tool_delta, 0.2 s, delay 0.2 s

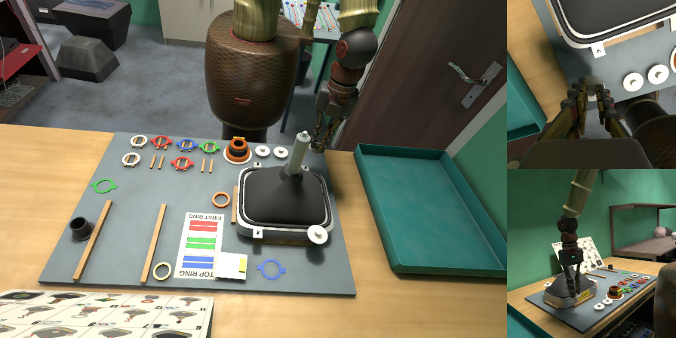R 242 511 565, 0 100 1, -96 0 29, 14. Base. Camera 1400, 8 75 66, 99 -10 0

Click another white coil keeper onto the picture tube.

R554514467500501500495
